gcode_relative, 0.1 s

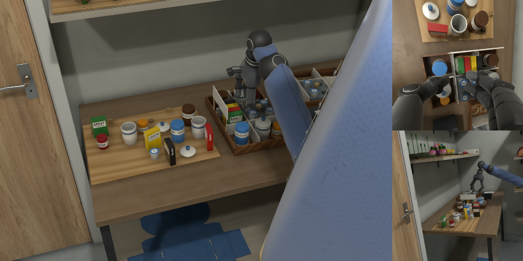R 610 -551 179, 23 -14 -96, 67 -70 26, 34, tips 0 -29 176, 15 28 178, -15 28 178. Base. Camera 2 521 1021, 48 -62 -63, -80 -60 -2

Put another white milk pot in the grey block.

G91 G1 X4.6 Y9.4 Z1.2 A-0.7 B0.2 C4.2 S34.6
